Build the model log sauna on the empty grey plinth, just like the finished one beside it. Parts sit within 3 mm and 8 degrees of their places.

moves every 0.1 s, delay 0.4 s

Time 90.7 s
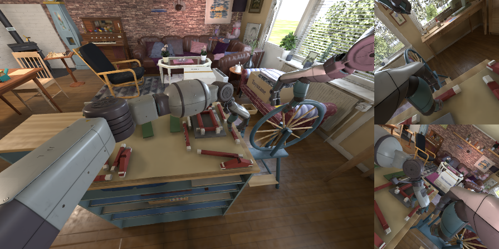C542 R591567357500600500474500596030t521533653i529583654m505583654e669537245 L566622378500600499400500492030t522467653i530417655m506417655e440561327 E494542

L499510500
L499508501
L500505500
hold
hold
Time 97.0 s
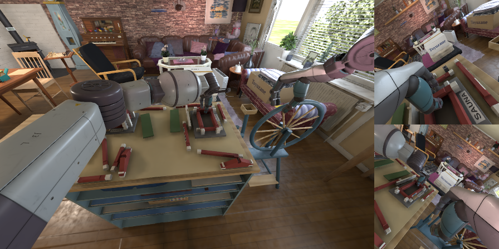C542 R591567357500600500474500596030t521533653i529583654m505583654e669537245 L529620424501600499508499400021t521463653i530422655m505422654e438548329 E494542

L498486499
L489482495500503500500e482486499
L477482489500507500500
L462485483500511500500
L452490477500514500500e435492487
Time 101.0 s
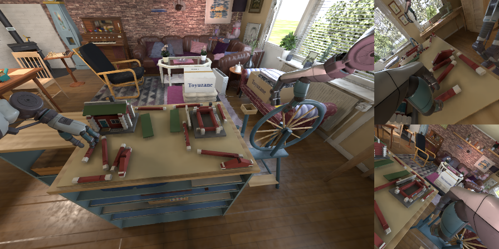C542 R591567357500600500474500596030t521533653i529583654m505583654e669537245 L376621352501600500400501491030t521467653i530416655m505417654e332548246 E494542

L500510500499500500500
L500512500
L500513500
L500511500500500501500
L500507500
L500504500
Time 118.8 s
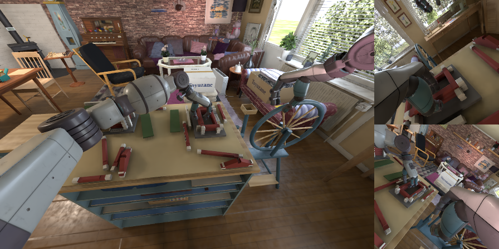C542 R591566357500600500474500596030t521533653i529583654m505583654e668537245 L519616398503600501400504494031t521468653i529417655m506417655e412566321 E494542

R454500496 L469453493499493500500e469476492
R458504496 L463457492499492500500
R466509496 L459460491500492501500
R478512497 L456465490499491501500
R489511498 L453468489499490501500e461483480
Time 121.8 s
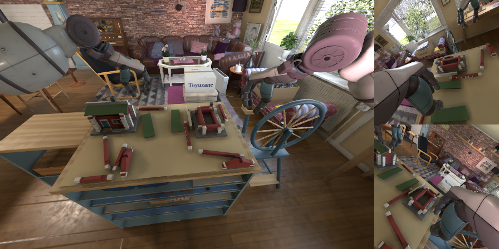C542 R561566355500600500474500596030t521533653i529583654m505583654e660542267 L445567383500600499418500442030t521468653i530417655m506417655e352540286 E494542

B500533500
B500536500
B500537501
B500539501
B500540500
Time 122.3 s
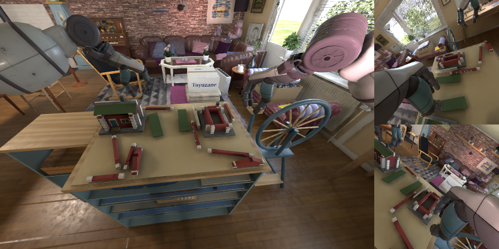C542 R561566355500600500474500596030t521533653i529583654m505583654e661542267 L445567383500600499418500442030t521468653i530417655m506417655e353540286 E494542

B500541500
B500540500
B500540500
B500540500
B500539500
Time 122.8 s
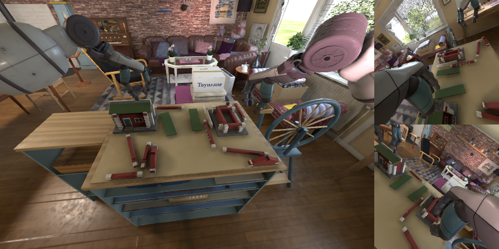C542 R561566355500600500474500596030t521533653i529583654m505583654e661542267 L445567383500600499418500442030t521468653i530417655m506417655e353540286 E494542

B500537500
B500535500
B500533501
B500531500
B500527500
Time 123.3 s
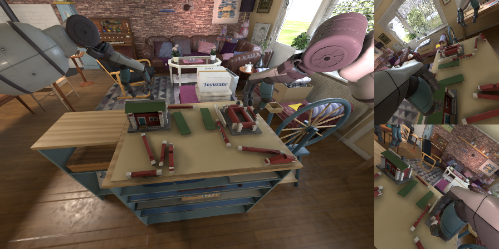C542 R561566355500600500474500596030t521533653i529583654m505583654e660542267 L445567383500600499418500442030t521468653i530417655m506417655e352540286 E494542

B500524500
B500520501
B500516500
B500512500
B500508500
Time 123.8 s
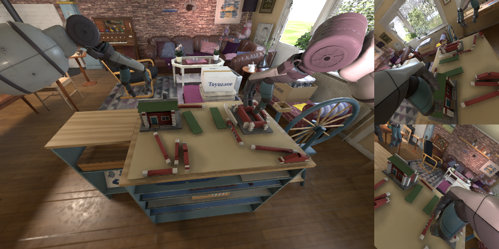C542 R561566355500600500474500596030t521533653i529583654m505583654e661542267 L445567383500600499418500442030t521468653i530417655m506417655e353540286 E494542

hold
hold
hold
hold
hold
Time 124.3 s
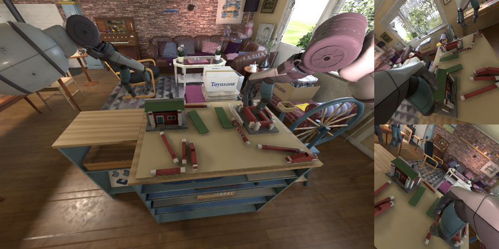C542 R561566355500600500474500596030t521533653i529583654m505583654e662542267 L445567383500600499418500442030t521468653i530417655m506417655e354540286 E494542

hold
R499500500
hold
hold
R501496502500498500500
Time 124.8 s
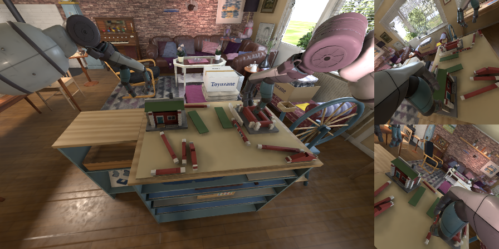C542 R561566355500600500474500596030t521533653i529583654m505583654e661542267 L445567383500600499418500442030t521468653i530417655m506417655e353540286 E494542

R501493504500494500500
R503495509500488500500
R507501514500482500500
R511508519500476500500
R513514522500471501500
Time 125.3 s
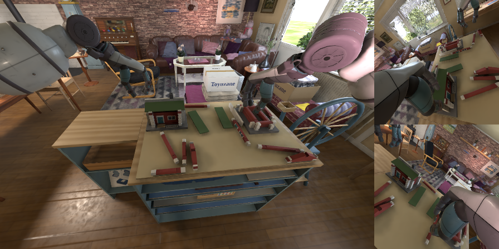C542 R561566355500600500473500596030t521533653i529583654m505583654e661542267 L445567383500600499418500442030t521468653i530417655m506417655e353540286 E494542

R514520524500469501500
R514523525500468501500
R513528525500467500500
R513533525500467500500e488514522
R512538525500468500500
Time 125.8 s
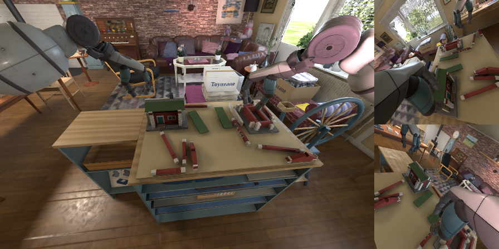C542 R565567362501600500441501581030t521533653i529583654m505583654e661544267 L445567383500600499418500442030t521468653i530417655m506417655e353540286 E494542

R513543525500468500500
R512548522500471499500
R511551520501474499500
R508552516501479499500e482519521
R506551512500484499500e484516517
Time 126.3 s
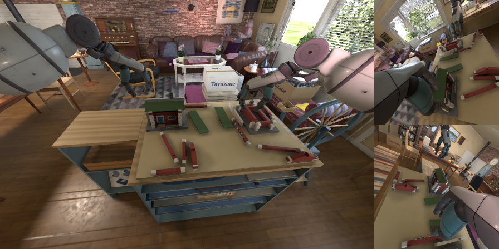C542 R573585376500600499405500531030t521533653i529583654m505583654e654553279 L445567383500600499418500442030t521468653i530417655m506417655e353540286 E494542

R504545507500490499500
R502538504500494499500
R501528501
R501517500
R500508500
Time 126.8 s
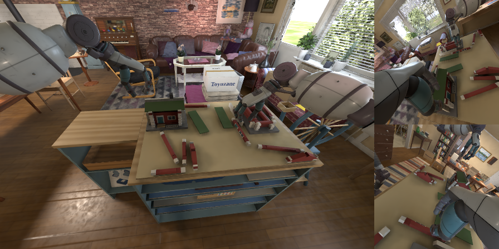C542 R577608384500600499400499494030t521533653i529583654m505583654e647561288 L445567383500600499418500442030t521468653i530417655m506417655e353540286 E494542

hold
hold
hold
R501503500
R501506500501500500500
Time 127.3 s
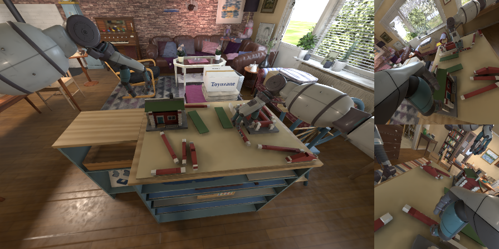C542 R578621385500600499401500489030t521533653i529583654m505583654e644566290 L445567383500600499418500442030t521468653i530417655m506417655e353540286 E494542

R501510499
R501512499
R500513500
R500511501
R500508500500499500500
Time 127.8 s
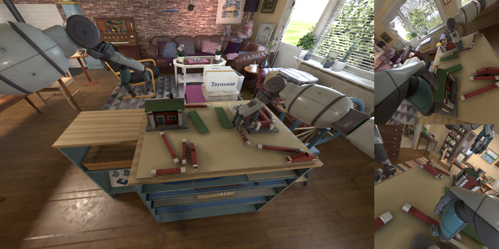C542 R578623385500600500401500489030t521533653i529583654m505583654e644567290 L445567383500600499418500442030t521468653i530417655m506417655e353540286 E494542

R500505500
hold
hold
hold
Rt500504500i500498500m501497500
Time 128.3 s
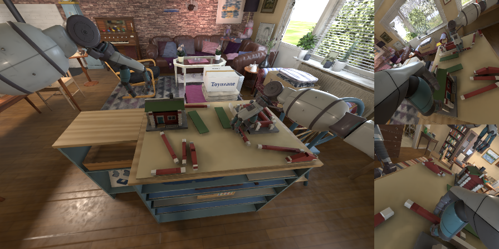C542 R578628385500600500401500488030t521533653i529583654m505583654e644569289 L445567383500600499418500442030t521468653i530417655m506417655e353540286 E494542

R499500499t500505500i500496500m501495500
Rt500505500m500495500
R499500500t500504500i500496500m500495500
Rt500503500i500496500m500495500
Rt500503500i500496500m500495500
R500499500t500499500i500496500m500501500
R500498500t500503499i500499500m500499499
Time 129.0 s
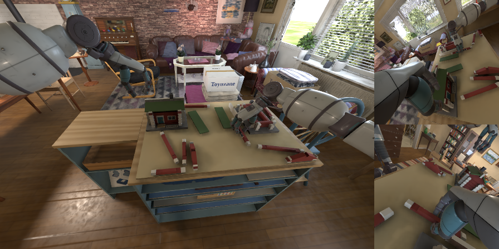C542 R578629385500600500401500488022t521537653i529580654m506579654e644569289 L445567383500600499418500442030t521468653i530417655m506417655e353540286 E494542

R500493500t501510497i500496498m500496498e502494500
R499487500t502517495i500492497m500494498
R498476500t501518495i500490497m500494498
R496467500500501500500
R499462503500508500500i500490497
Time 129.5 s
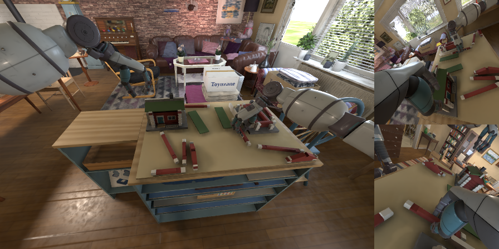C542 R578628385500600500401500488018t521538653i529576655m506576655e644569289 L445567383500600499418500442030t521468653i530417655m506417655e353540286 E494542

R503464506500516500500t501515495m501493497
R509473508500525501500e515485485
R513483510500530501500e517487480
R516491510500533501500e518488477
R517494510500533500500e517489477
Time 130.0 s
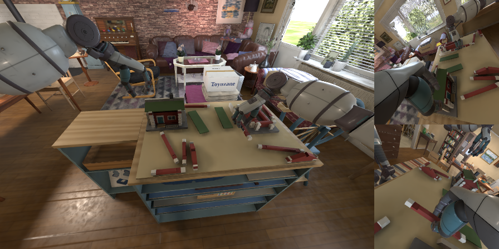C542 R577615385501600500400501492015t522541653i530576654m506576655e645564289 L445567383500600499418500442030t521468653i530417655m506417655e353540286 E494542

R516495511501533500500e515489479
R516496511501533500500
R516497511501534500500
R517498510501534500500
R517498510501533500500
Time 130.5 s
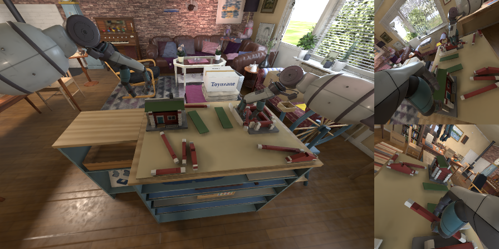C542 R583606390500600499409501542015t522540653i530576654m506575654e653558280 L445567383500600499418500442030t521468653i530417655m506417655e353540286 E494542

R516499511501533500500
R516500511501533500500
R516500511501534500500
R517501511500534499500e498499504
R516501511500533499500e495500509
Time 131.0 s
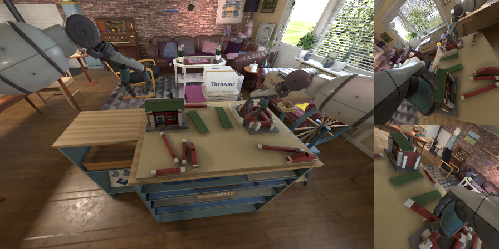C542 R592604395500600499448500586015t522540653i530576654m506575654e657554273 L445567383500600499418500442030t521468653i530417655m506417655e353540286 E494542

R516501511500533499500e493503512
R517502511500534499500e491506515
R517503511500534499500e488507519
R517503511500533499500e486507521
R516503511500533499500e483507525
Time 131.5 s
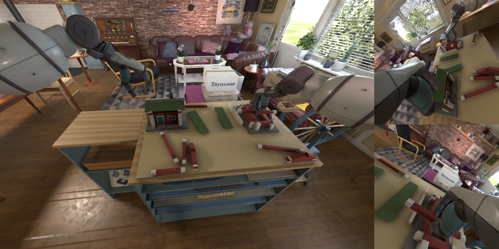C542 R601604401499600500510500599015t522541653i530576654m506575654e656554276 L445567383500600499418500442030t521468653i530417655m506417655e353540286 E494542

R516504511499534498500e482508525
R516505511499534498500e479508528
R516505511499533499500e478508527
R516507511500533499500e476508528
R516508510499532499500e475508528
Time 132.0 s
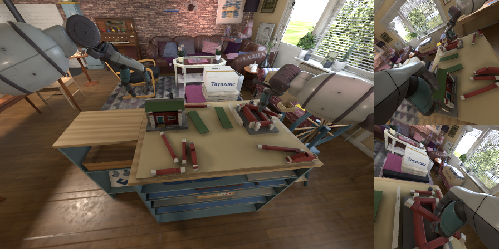C542 R609605406498600501560500580015t522541653i530576654m506575654e651557283 L445567383500600499418500442030t521468653i530417655m506417655e353540286 E494542

R514510509499529498500e476508525
R512511508499524499500e479507520
R508511505499517499500
R505511502499510499500
R502508501500505499500
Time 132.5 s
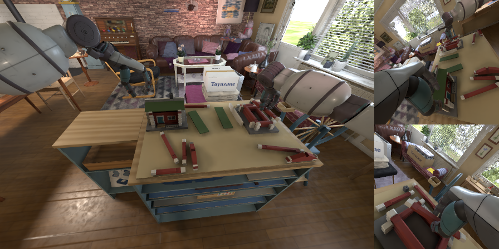C542 R617608411498600501594501534015t522541653i530576654m506575654e641560296 L445567383500600499418500442030t521468653i530417655m506417655e353540286 E494542

hold
R500500500500500499500
hold
hold
R500500500499499500500
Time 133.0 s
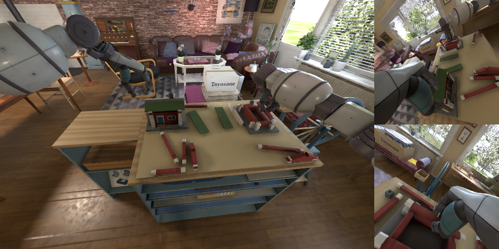C542 R621613414499600501600501508015t522541653i530576654m506575654e634563303 L445567383500600499418500442030t521468653i530417655m506417655e353540286 E494542

R499501500498498499500
R499503500498498499500
R499505500498498499500
R500506500
R499506500
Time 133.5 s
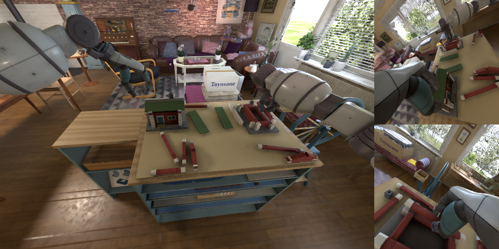C542 R621613414500600500600500508015t522541653i530576654m506575654e633563303 L445567383500600499418500442030t521468653i530417655m506417655e353540286 E494542

R500506500
R500505500
R500505500
hold
R500502500
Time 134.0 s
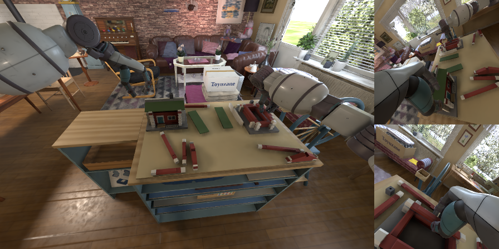C542 R621615414501600497599499511015t522541653i530576654m506575654e633564304 L445567383500600499418500442030t521468653i530417655m506417655e353540286 E494542

hold
hold
Rt501511497i500492497m500495498
Rt500504499i500497499m500498499
Rt500499500i500501500m500501500
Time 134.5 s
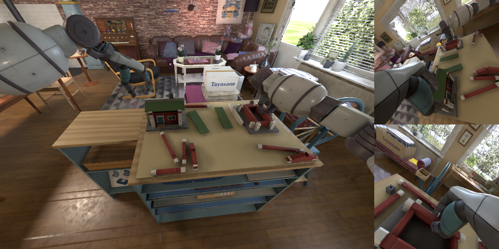C542 R621617414501600498599499511014t522540653i530576654m506575654e633565304 L445567383500600499418500442030t521468653i530417655m506417655e353540286 E494542

hold
Ri500501500m500501500
Rt500499500i500501500m500501500
Rt500497500i500503500m500503500
Rt500496500i500504500m500504500
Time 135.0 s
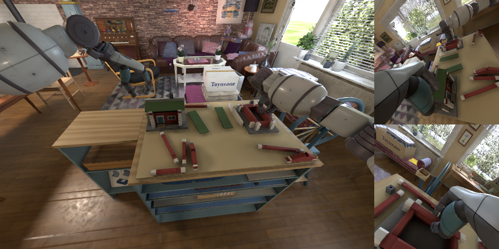C542 R621617414501600498599499511017t522539653i530577654m506576654e632565304 L445567383500600499418500442030t521468653i530417655m506417655e353540286 E494542

Ri500503500m500504500
Rt500499500
R500499500
R500494500i500501500
R500487501500499500500t500499500
R498480505500494500500
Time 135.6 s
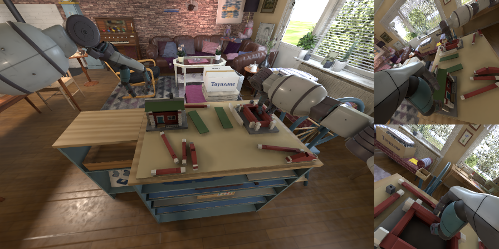C542 R621617414501600498599499511026t521534653i530581654m506581654e632565304 L445567383500600499418500442030t521468653i530417655m506417655e353540286 E494542

R497477510500487500500
R495479518501479500500e506486498
R494483524501473500500
R493487527501469501500
R493491527500468501500
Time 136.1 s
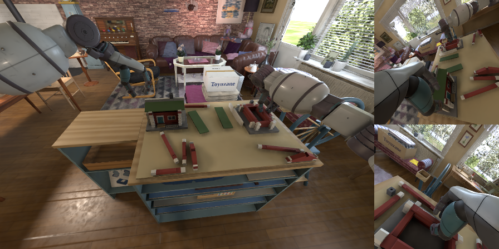C542 R621613414501600498599499514027t521534653i530582654m506582654e633563304 L445567383500600499418500442030t521468653i530417655m506417655e353540286 E494542

R493495527501468501500
R493497528501468501500e503496498
R493499528501467501500e501497500
R493501528501467501500e497499503
R493506528501467502500e494502504
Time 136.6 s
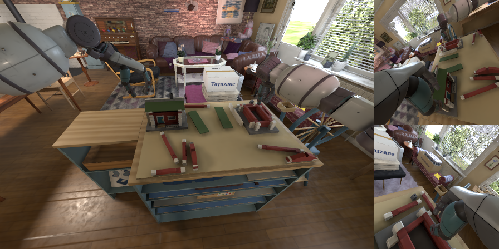C542 R618605426502600498582500557028t521534653i530582654m506582654e635559303 L445567383500600499418500442030t521468653i530417655m506417655e353540286 E494542

R493511528501468502500
R493518528501469502500
R493524527501470501500
R496531521501477501500
R497532514501484501500
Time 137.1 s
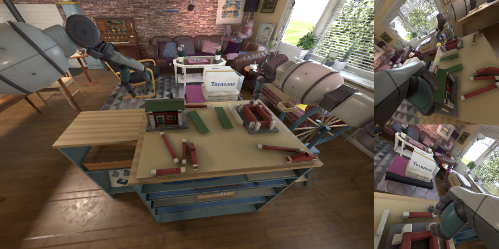C542 R614605442501600498533501595028t521534653i530582654m506582654e632558307 L445567383500600500418500442030t521468653i530417655m506417655e353540286 E494542

R499527507501492501500
R499518502
R500508500
hold
R500500500
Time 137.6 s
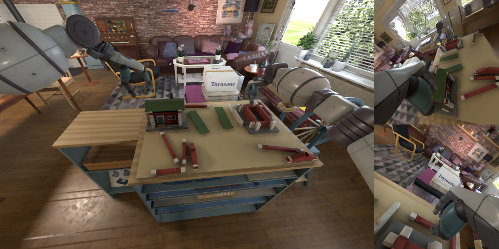C542 R611617452500600499494501600028t521534653i530582654m506582654e622562313 L445567383500600499418500442030t521468653i530417655m506417655e353540286 E494542

hold
hold
hold
R500503500
R500506500
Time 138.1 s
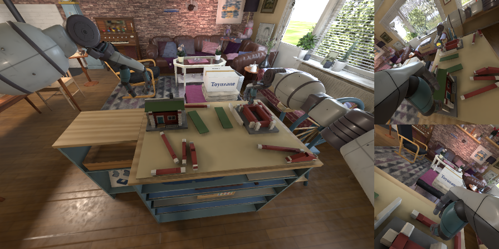C542 R611621452500600500491500600028t521534653i530582654m506582654e621565314 L445567383500600499418500442030t521468653i530417655m506417655e353540286 E494542

R500509499
R500510499
R500510500
R500508500
R500505500
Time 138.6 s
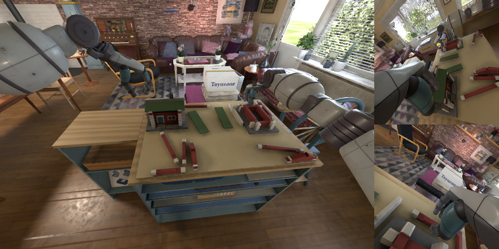C542 R611623452500600500491500600028t521534653i530582654m506582654e621566314 L445567383500600499418500442030t521468653i530417655m506417655e353540286 E494542

R501503500
R500501502
R500500503
R499499504
R499500503
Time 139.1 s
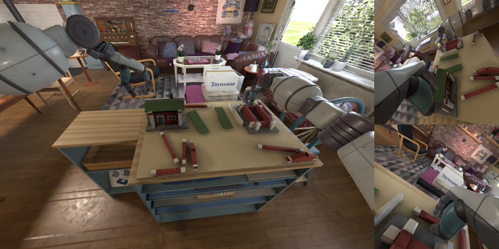C542 R611627452500600499491500600028t521534653i530582654m506582654e620567313 L445567383500600499418500442030t521468653i530417655m506417655e353540286 E494542

R499500503
R500500504
hold
hold
R501500498e504497498
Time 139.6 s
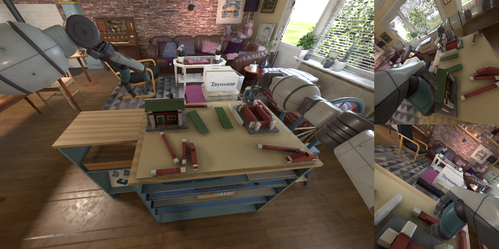C542 R611627453500600499491501600028t521534653i530582654m506582654e619567315 L445567383500600499418500442030t521468653i530417655m506417655e353540286 E494542

R501500497
R501500497
R499501498500499500500
hold
hold
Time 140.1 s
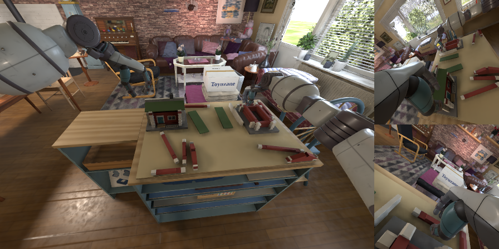C542 R611627454500600500491500600028t521534653i530582654m506582654e618566315 L445567383500600499418500442030t521468653i530417655m506417655e353540286 E494542

R499501500
R498502499
R498503498
R499503499
R500503500
R499502500
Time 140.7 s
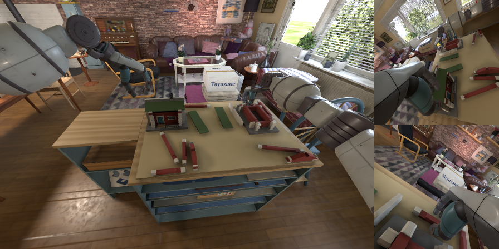C542 R611627454500600500491500600028t521534653i530582654m506582654e619567315 L445567383500600499418500442030t521468653i530417655m506417655e353540286 E494542

R500502500
R500501500
hold
hold
Rt500503500i500498500m500497500
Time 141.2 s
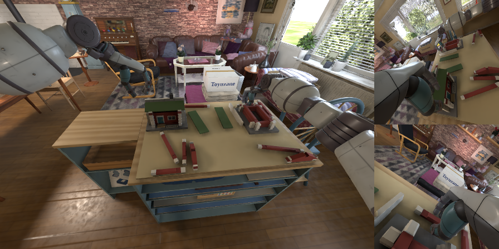C542 R610629453500600500491500600028t521534653i530582654m506582654e619567314 L445567383500600499418500442030t521468653i530417655m506417655e353540286 E494542

Rt500504500i500496500m500495500
hold
Rt500504500i500496500m500495500
Ri500496500m500495500
Rt500503500i500496500m499500500
R500499500t500499500i500496500
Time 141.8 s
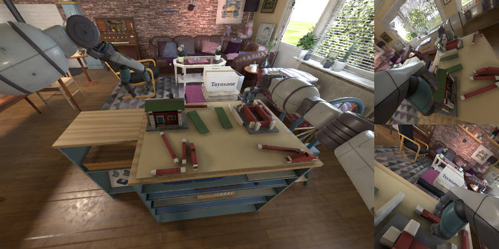C542 R610629453500600500491500600022t521536653i530579654m506578655e619567314 L445567383500600499418500442030t521468653i530417655m506417655e353540286 E494542

R500498500t500503499i500499499m500497499
R500494500t501511497i500495498m501494498
R500489499t502518495i500492497m501493498
R500478496t501518495i500491497
R499469492i499490497
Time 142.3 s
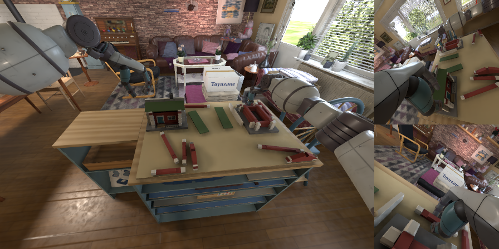C542 R610629453500600500491500600018t522537653i530575655m505576655e619567314 L445567383500600499418500442030t521468653i530417655m506417655e353540286 E494542

R499460484t501516495m500493497
R497458475e531484479
R497460465500501500500
R496469460
R496491465499501501500
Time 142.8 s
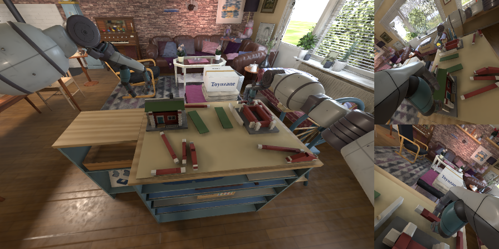C542 R610621452500600500491500600015t522540653i530575654m506575655e622564312 L445567383500600499418500442030t521468653i530417655m506417655e353540286 E494542

R497512475
R498521487
R500517496
R500508500
hold
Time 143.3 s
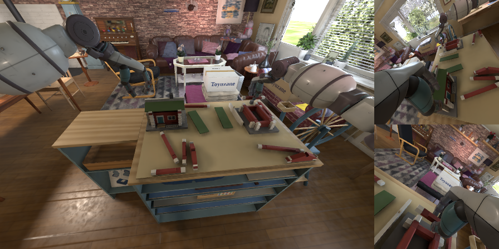C542 R608604436501600501492499600014t522540653i529575654m506574655e639559299 L445567383500600500418500442030t521468653i530417655m506417655e353540286 E494542

hold
hold
hold
R499501500500499499500
R499502499500498497500
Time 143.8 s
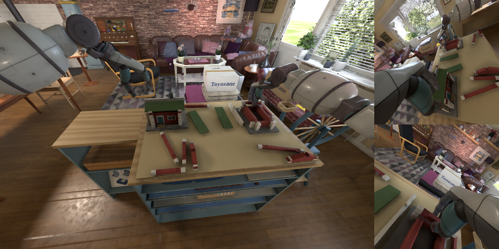C542 R608610432500600500492500600014t522540653i529575654m506574655e641561296 L445567383500600499418500442030t521468653i530417655m506417655e353540286 E494542

R499504499500497497500
R500505499500498498500
R500506500500499499500
R500506500
R500506500
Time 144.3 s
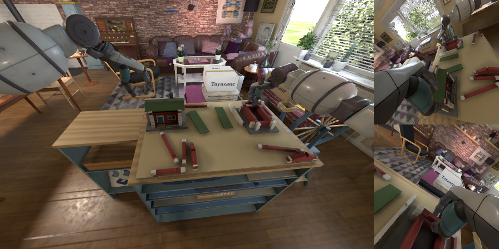C542 R607611432502600500491500600014t522540653i529575654m506574655e640561296 L445567383500600499418500442030t521468653i530417655m506417655e353540286 E494542

R500505500
R500504500
R500504500
R500502500
hold
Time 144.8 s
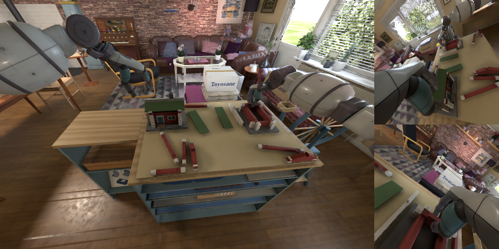C542 R607614432504600500489501599014t522540653i529575654m506574655e640562296 L445567383500600499418500442030t521468653i530417655m506417655e353540286 E494542

hold
Rt500508498i500495499m500497499
Rt500501500i500500501m500499500
Rt500499500i500501500m500501500
hold
Rt500500499i500501499m500501499
